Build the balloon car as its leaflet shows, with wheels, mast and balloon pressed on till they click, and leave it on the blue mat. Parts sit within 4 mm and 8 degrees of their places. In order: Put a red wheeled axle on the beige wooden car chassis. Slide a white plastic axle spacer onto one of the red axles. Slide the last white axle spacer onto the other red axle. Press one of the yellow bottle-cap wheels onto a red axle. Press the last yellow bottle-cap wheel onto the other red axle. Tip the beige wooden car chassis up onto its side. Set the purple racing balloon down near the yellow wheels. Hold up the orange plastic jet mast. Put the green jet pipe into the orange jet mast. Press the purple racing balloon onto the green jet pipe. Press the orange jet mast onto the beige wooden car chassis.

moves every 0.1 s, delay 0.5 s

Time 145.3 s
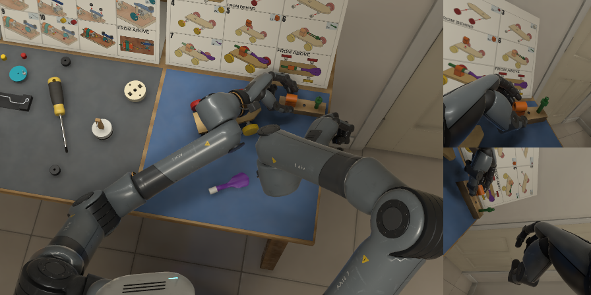C568 R567784366577564504517473595014t517525608i526567609m506544575r487540567e567691298 L541812404580559489485502401033t517478623i526429625m506428625r487460567e431798326

Lt500496500i499506500m500505500
Lt500501500i500502500m500505500
Lt500494499i500504499m500503499
Lt501482494i499510496m500507496r500500498
Lt503470489i499515494m500512493r500500497
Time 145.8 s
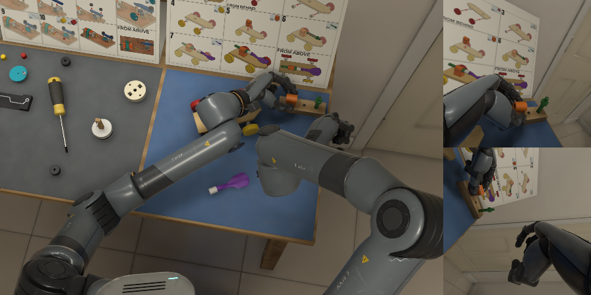C568 R567784366577564504517473595014t517525608i526567609m506544575r487540567e567691298 L541812404580559489485502401019t517472623i525437625m506436625r487460567e431798326

Lt504468487i499516493m500514493
Li499517493m500515493r500500497
Lr500500497
hold
Lr500500497
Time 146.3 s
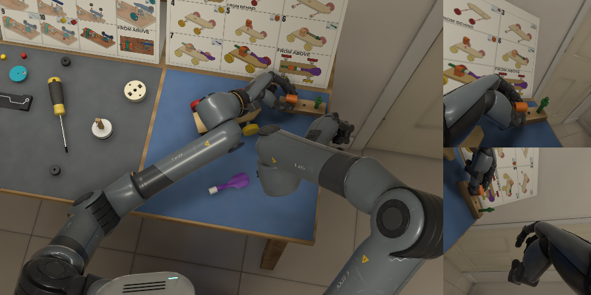C568 R567784366577564504517473595014t517525608i526567609m506544575r487540567e567691298 L541812404580559489485502401015t517471623i525440625m506439624r487460566e431798326

Ri500501502
Rt500494507i501509510
Rt500481515i502523516 Lr500499498
Rt500468513i503530512
Rt500470506i502525504
Lr500499498
Ri500507499
